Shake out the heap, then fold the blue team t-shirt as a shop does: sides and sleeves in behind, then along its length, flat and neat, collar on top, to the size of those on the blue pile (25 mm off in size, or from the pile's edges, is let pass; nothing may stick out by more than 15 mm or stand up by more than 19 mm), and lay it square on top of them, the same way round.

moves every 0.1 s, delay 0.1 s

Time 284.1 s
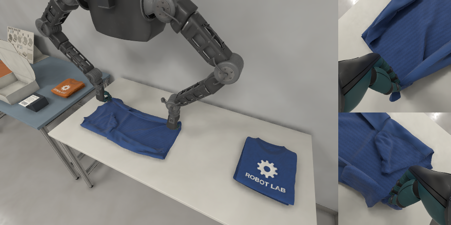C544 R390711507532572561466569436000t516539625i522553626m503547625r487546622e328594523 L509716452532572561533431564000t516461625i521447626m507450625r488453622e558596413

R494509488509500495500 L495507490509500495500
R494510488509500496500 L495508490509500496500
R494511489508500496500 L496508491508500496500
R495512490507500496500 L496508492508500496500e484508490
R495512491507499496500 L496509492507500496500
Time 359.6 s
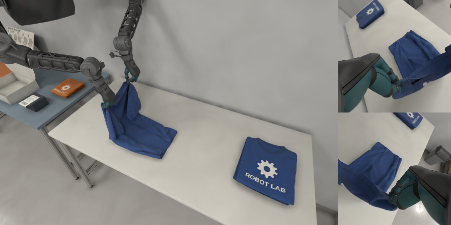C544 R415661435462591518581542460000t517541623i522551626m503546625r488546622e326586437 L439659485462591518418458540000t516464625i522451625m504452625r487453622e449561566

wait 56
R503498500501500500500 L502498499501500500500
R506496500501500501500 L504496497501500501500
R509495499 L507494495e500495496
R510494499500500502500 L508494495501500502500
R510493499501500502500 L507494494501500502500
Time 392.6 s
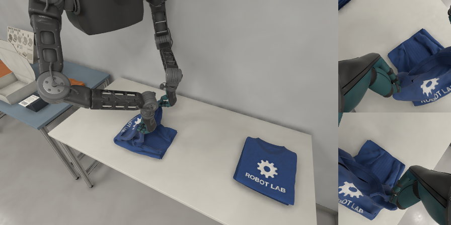C544 R463685414433567533560574471000t517542623i522552626m503546625r488546622e403595380 L487684460433567532440426530000t516463625i522451625m504453625r487453622e488620541

R510507487501500503500 L517507497502500503500
R511510487501500503500 L517510497501500503500
R511512489501500502500t503531483 L515513496501500503500
R512513491501499502500 L514514495501500502500
R511514492501499502500 L514514494501500502500
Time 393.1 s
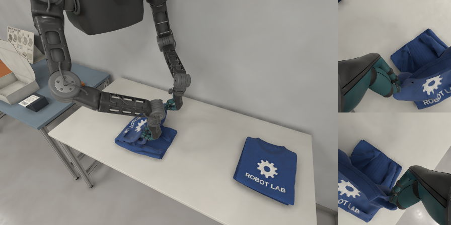C544 R469690408430562534556578473000t517542623i522552626m503546625r488546622e411597384 L496689458430563534444422528000t516463625i522451625m504453625r487453622e493621535

R512513493501500502500 L513513495501500502500
R511513494501500502500 L512513495501500502500
R510512494501500502500 L511512495501500502500
R509511495501500502500 L510512495
R508510496 L508510495501500501500
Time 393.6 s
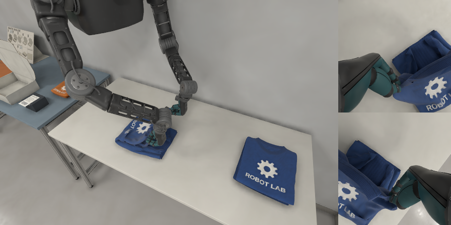C544 R474696405427559535553581474000t517543623i522552626m503546625r488546622e419599389 L501695456428559535447419526000t516463625i522450625m504453625r487453622e496621529

R507509497500500501500 L507509496501500501500
R505505498500500501500
R502502499 L502502500
hold
L500500500
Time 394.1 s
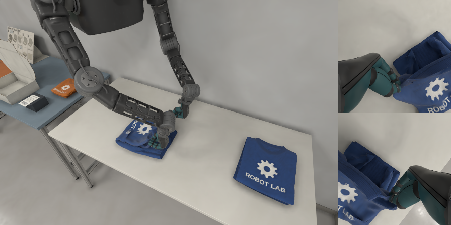C544 R476699404426558536552582475000t517543623i522552626m503546625r488546622e425599394 L504698455427558536448419526000t516463625i522450625m504453625r487453622e498620525

hold
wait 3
R499500500 L499500500
R498500501 L498500501 B501501500
R497500501 L497500501 B503502500
R497500502 L497500502 B505502500
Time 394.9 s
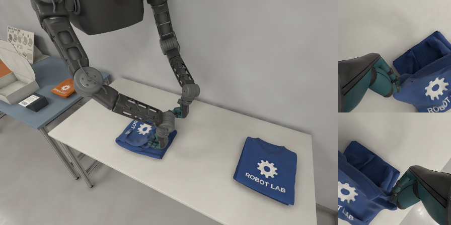C544 R476699404427558536552582475000t517543623i522552626m503546625r488546622e425600394 L503698455427558536448419526000t516463625i522450625m504453625r487453622e498621526

R495499502 L495500502 B506502500
R493500503 L493500503 B507502500
R493500505 L493500504 B507503500
R492500504e493498494 L492500504 B508503500
R491500505 L491500506 B510503500
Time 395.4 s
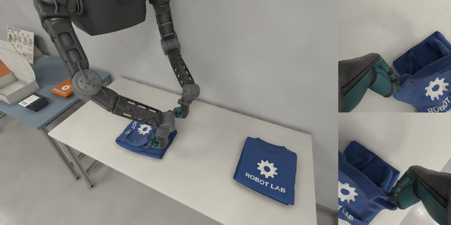C544 R476699405427558535552582475000t517543623i522552626m503546625r488546622e425600390 L504698455427558536448419525000t516463625i522450625m504453625r487453622e499621526

R489499503 L489500504 B511504500
R489500505 L490500506 B512505500
R489500507 L489500507 B513505501
R488500506 L488500506 B513505501
R487499506 L487500506 B514505500
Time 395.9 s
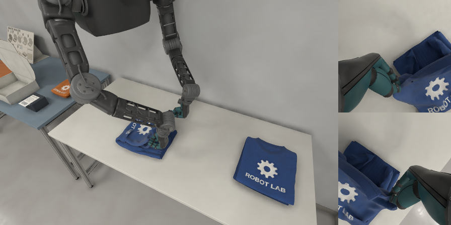C544 R477699404427558535552581475000t517543623i522552626m503546625r488546622e425600384 L504698455427558536448419526000t516463625i522450625m504453625r487453622e502621528

R485500507 L486500507 B515505500
R485500506 L485500506500500501500 B515506500
R486500508 L486500507 B515506500
R485500509 L485500509 B516505500
R484500506 L484500506 B516506500
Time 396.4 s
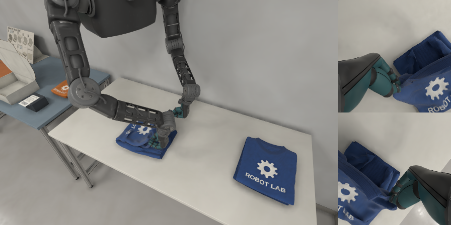C544 R476699404426558535552582475000t517543623i522552626m503546625r488546622e426600377 L504698455427558536448418526000t516463625i522450625m504453625r487453622e506621528

R485500506 L485500507 B516506500
R486500510 L486500509 B516506501
R484500506 L484500507 B516506501
R486500508 L486500508 B516506500
R485500507 L485500508 B516506500
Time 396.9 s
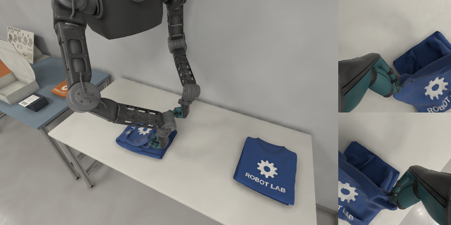C544 R477699404426558535552582475000t517543623i522552626m503546625r488546622e427601372 L504698455427558536448418526000t516463625i522450625m504453625r487453622e510620529

R485500507e490498496 L486500507 B516506500
R486500507e491498496 L486500507 B515505500
R487500506e491498497 L487500506 B514505500
R486500507 L487500507 B514505500
R487500507 L488500507 B514505501
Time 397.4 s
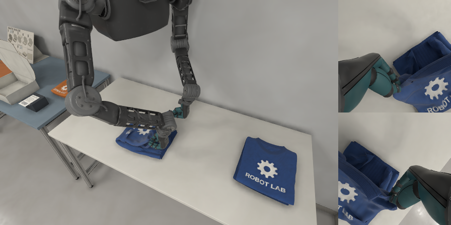C544 R477699404426558535552582475000t517543623i522552626m503546625r488546622e429600366 L504698455427558536448418526000t516463625i522450625m504453625r487453622e514620530

R489499505 L488500505 B513505501
R489500505 L489500506 B511504500
R490500506 L490500505 B510504500
R491500504 L491500504 B509504500
R493500504 L493500504 B509503500
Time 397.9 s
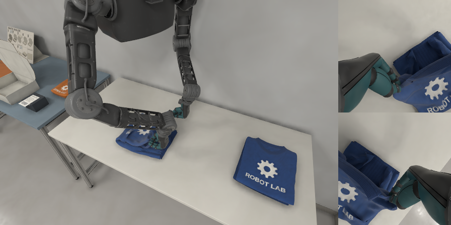C544 R477699404426558535552582475000t517543623i522552626m503546625r488546622e431600364 L504698455426558536448418526000t516463625i522450625m504453625r487453622e516619530

R493500503 L493500503 B508502500
R494500502 L493500502 B507502500
R496500503 L495500503 B505502500
R496500502 L496500502 B504502500
R497500502 L497500502
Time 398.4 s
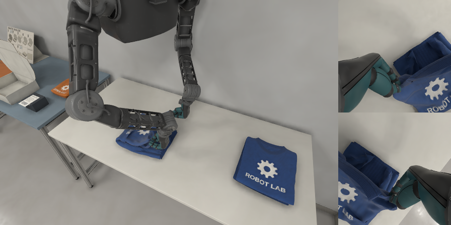C544 R477699404426558535552582475000t517543623i522552626m503546625r488546622e432599362 L504698455427558535448418526000t516463625i522450625m504453625r487453622e518618529

R498500501 B501500500
hold
hold
hold
hold
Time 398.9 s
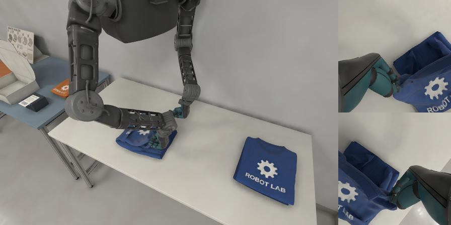C544 R477699404426558535552582475000t517543623i522552626m503546625r488546622e432599361 L504698455426558535448418526000t516463625i522450625m504453625r487453622e518618530

hold
L500500500
R501501500 L501501500
R503504499 L503504499
R505506498501500501500 L505506497501500501500
R506508497 L506508496
R507509496500500501500 L507509496500500502500
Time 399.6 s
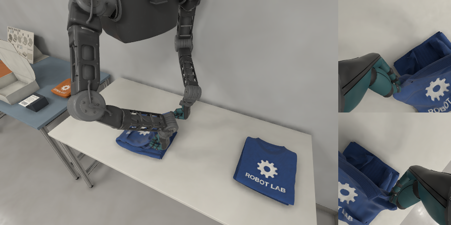C544 R479701403426557535551582475000t517543623i522552626m503546625r488546622e434601363 L506701454426557536449418525000t516463625i522450625m504453625r487453622e519619527

R508510496500500502500 L508511496500500502500
R509511496501500502500 L509512496501500501500
R509512496 L509512495501500501500e515503489
R509514496501500501500 L509513495501500502500e520502489
R510514496501500502500 L511515496
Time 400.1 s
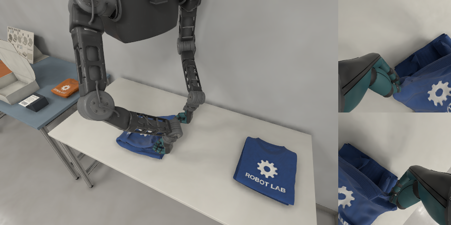C544 R483707401424554536549584477000t517543623i522552626m503546625r488546622e441604367 L510707452424554537452416524000t516463625i522450625m504453625r487453622e525620522

R509515495 L510516495500500502500
R508516495500500501500 L509516495501500502500
R509516496500500501500 L509516495e514502485
R510515496500500501500 L509516495500500501500e517501486
R509515496501500501500 L509517496500500501500
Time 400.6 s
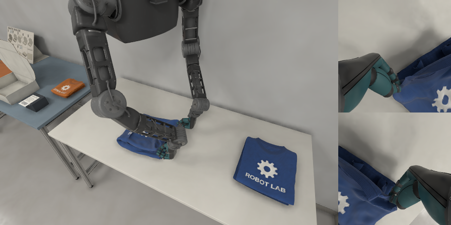C544 R488716399423552537546586477000t517543623i522552626m503546625r488546622e450607373 L515716449423551538454414523000t516463625i522450625m504453625r487453622e531621514

R507516496501500501500 L507516496501500501500
R506516497500499501500 L506516496
R506514498 L506515497500500501500
R504511499500500501500 L504512498
L502506499
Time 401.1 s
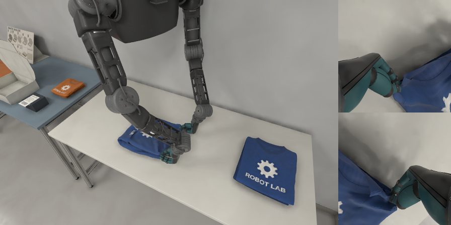C544 R491723397421550537545587478000t517543623i522552626m503546625r488546622e458610382 L518723448422549538456413522000t516463625i522450625m504453625r487453622e533622506

R501502500
hold
hold
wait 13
R500501500 L500501500
R501503500 L501503500
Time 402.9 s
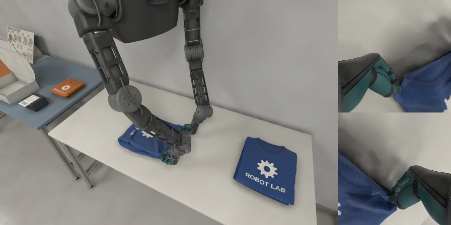C544 R491723397421550537544587478000t517543623i522552626m503546625r488546622e459610383 L518724448422550538456413522000t516463625i522450625m504453625r487453622e533622506

R501504500 L501504499
R501504500 L501504499
R500504499 L500504500
R500504500 L500504500
hold
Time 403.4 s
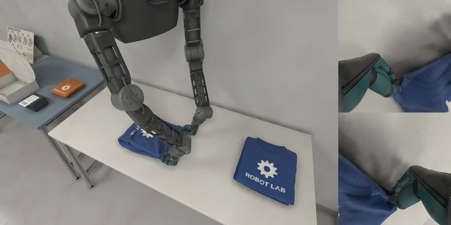C544 R491726397421549537544587478000t517543623i522552626m503546625r488546622e462610386 L519726448422550538456413522000t516463625i522450625m504453625r487453622e533622504

hold
hold
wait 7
Rt502527486i497477489m502492495r500502500 Lt503466483i497521490m501509495r500498500
Rt500511494i498491495m501504498r499508500 Lt501482492i498507496m500498498r500492500
Rt499492501i499509500m500513501r499516500 Lt499502498i499489500m500489499r499483500
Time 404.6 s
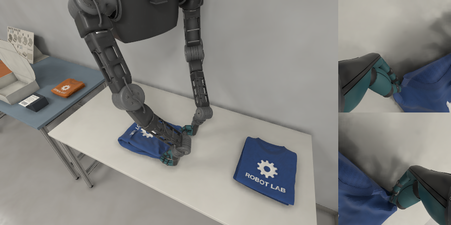C544 R491726397421550537544587478000t516544622i521554627m503547624r488549622e462610386 L519726448422550538456413522000t516463624i521450626m503453625r487450622e533622503

Rt499484502i500513500m500516501r499516500 Lt499510500i500484501m501481502r500486500
Rt498481503i500513499m501516501r501511500 Lt499513501i500483500m501483501r501492499
Rt499489501i500507499r501506500 Li500491500m501491501r501494500
Rt500497500i500501499m501504500 Lt500503500i500498499
Li500502500
